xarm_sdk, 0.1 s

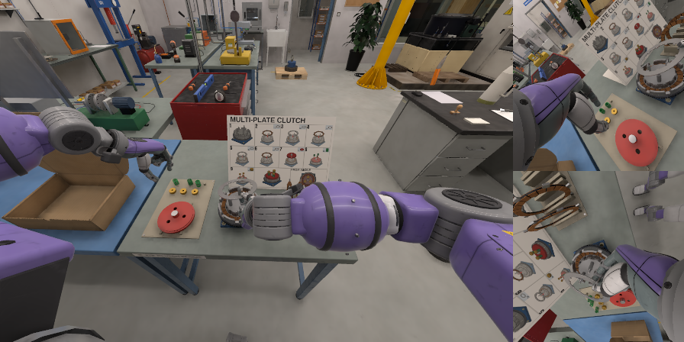R 371 127 1026, 72 65 -25, -19 -16 -97, 0, tips 15 41 124, 23 53 124, 6 52 125, -10 43 55. L 368 381 1072, 0 0 -100, -98 22 0, 22, tips 15 -21 125, 15 -72 126, 6 -43 74, -10 -40 66. Base. Head 14 45. Camera 83 19 1437, 69 17 -70, 24 -97 0
right.set_servo_cartesian([371.5, 127.3, 1026.3, -104.3, 0.2, -48.2])
right.set_gripper_position(0)
right.move_thumb(14.8, 40.8, 123.7)
right.move_index(23.4, 53.0, 124.4)
right.move_middle(6.3, 52.0, 124.9)
right.move_ring(-10.3, 43.0, 55.3)
left.set_servo_cartesian([368.4, 381.0, 1072.5, 179.7, 0.2, -102.8])
left.set_gripper_position(191)
left.move_thumb(15.2, -21.2, 124.6)
left.move_index(15.3, -72.0, 125.6)
left.move_middle(6.3, -43.4, 74.1)
left.move_ring(-9.9, -40.3, 66.1)
base.move(0.0, 0.0, 0.0)
head.move(13.8, 44.6)

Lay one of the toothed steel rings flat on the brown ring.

right.set_servo_cartesian([371.9, 127.5, 1022.3, -104.1, -0.5, -47.7])
right.move_thumb(15.9, 69.0, 109.6)
right.move_index(21.0, 42.4, 119.5)
right.move_middle(4.8, 37.2, 115.9)
right.move_ring(-10.3, 42.6, 56.1)
left.set_gripper_position(188)
left.move_thumb(15.2, -21.4, 123.8)
left.move_index(15.6, -72.7, 125.1)
left.move_middle(6.2, -43.5, 74.2)
left.move_ring(-9.9, -40.3, 66.2)
base.move(-0.1, -0.1, 0.0)
